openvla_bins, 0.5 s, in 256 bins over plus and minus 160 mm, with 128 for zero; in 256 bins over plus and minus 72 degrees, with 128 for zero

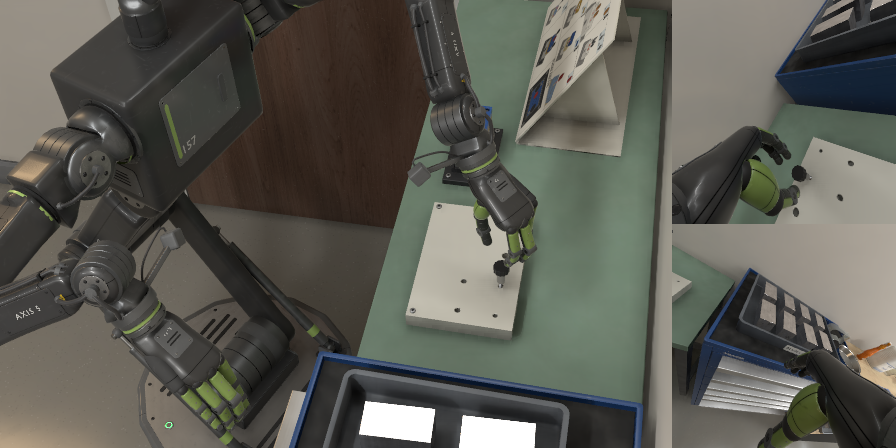R -172 218 1306, 10 66 75, 82 37 -43, 96, tips 15 -12 123, 21 106 124, 4 106 125, -13 107 122, -28 104 102. L 256 37 1527, 10 66 75, -66 -52 54, 37, tips 15 -21 124, 24 -72 125, 6 -73 125, -10 -40 66, -21 -39 60. Base. Camera 1302, -10 -66 -74

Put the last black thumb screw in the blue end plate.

128 128 128 128 128 128 255 128 128 128 128 128 128 128 128 128 128 128 128 128 128 128 129 134 129 127 126 124 99 128 128 128 128 128 128 128 128 128 128 128 128 128 128 128 128 128 128
